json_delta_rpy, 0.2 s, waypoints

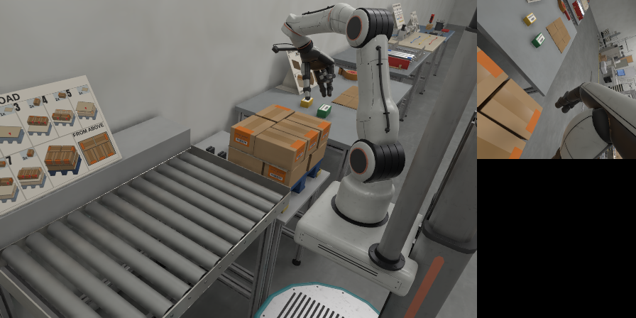R 418 -423 332, -42 17 -89, -15 -98 -12, 135, tips 21 -11 176, 33 145 178, 9 145 178, -14 57 94, -30 56 85. Base. Camera -65 935 816, 45 -73 -51, -82 -56 9

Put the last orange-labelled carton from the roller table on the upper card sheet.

{"done": true}
